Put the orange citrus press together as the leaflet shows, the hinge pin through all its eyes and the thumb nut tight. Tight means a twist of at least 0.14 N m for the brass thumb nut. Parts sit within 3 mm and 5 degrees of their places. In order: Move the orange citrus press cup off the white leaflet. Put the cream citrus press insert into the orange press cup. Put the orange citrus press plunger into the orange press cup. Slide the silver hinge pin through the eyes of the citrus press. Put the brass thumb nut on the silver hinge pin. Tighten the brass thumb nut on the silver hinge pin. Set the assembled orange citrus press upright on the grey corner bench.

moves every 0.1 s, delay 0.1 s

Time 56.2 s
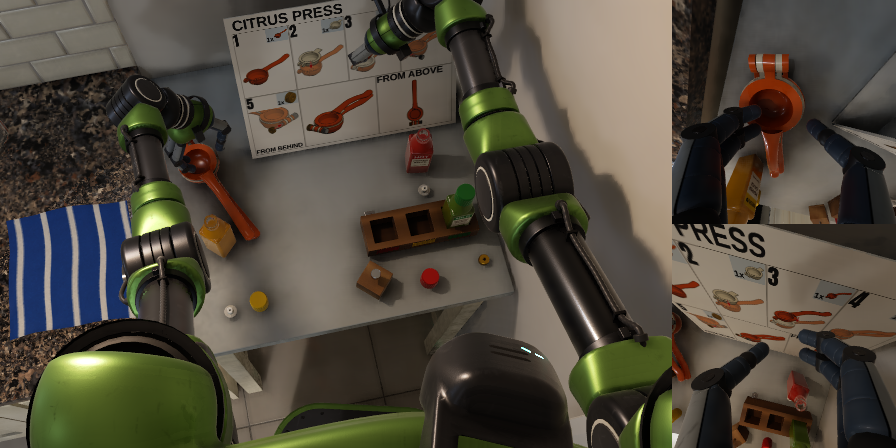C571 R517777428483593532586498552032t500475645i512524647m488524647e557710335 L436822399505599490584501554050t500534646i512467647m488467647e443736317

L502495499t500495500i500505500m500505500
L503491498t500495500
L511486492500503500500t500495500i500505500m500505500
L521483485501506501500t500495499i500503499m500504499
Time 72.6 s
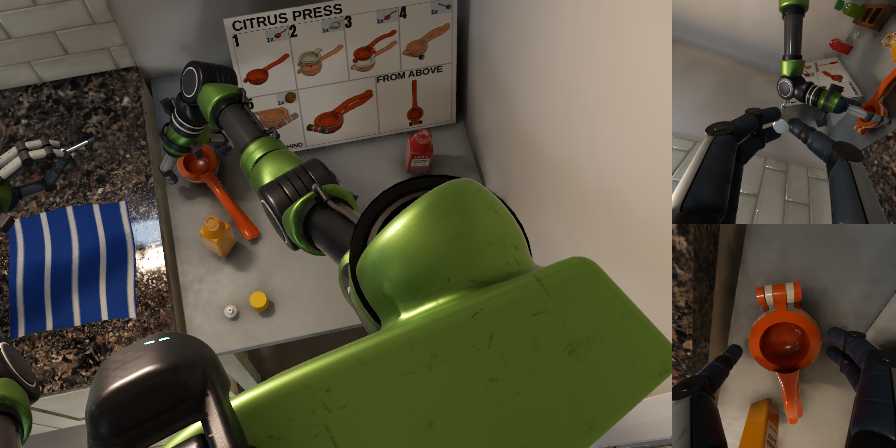C571 R432828397500600500580500560093t500444646i512555646m488555646e489736340 L390764371585500553511598483006t500512645i512488645m488491646e392728277

R501504498
R501501498500501500500
hold
hold
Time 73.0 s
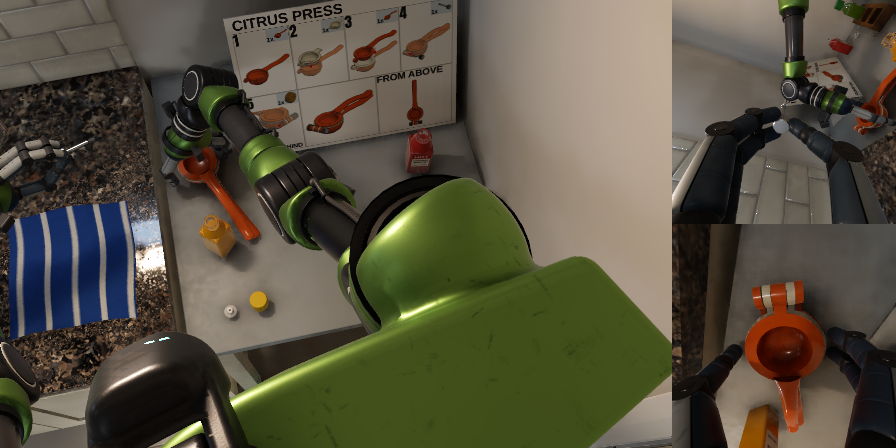C571 R432830397500600500581500559093t500444646i512555646m488555646e488735341 L391764371585500553511598483006t500512645i512488645m488491646e392728276

hold
hold
hold
R501497498
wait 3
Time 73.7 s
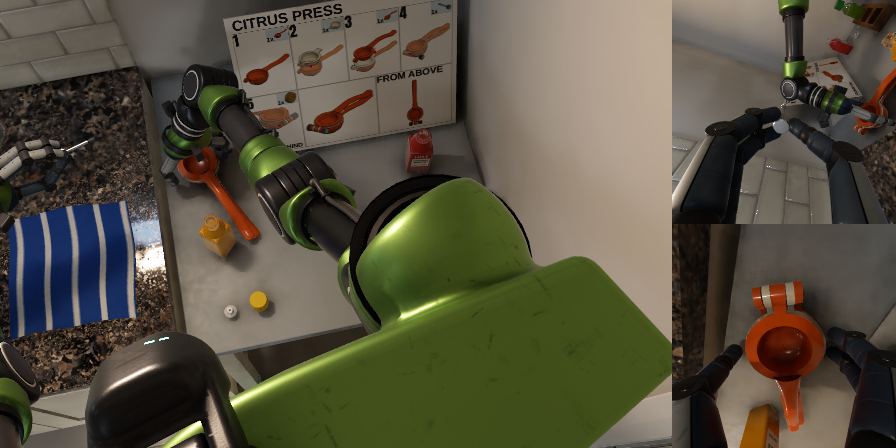C571 R432830397500600500581500559093t500444646i512555646m488555646e488735341 L390764371585500553511598483006t500512645i512488645m488491646e392728276

hold
Rt500508500i500491500m500491500
Rt500511500i500488500m500488500
Rt500511500i500488500m500488500
Rt500511500i500499500m500488500
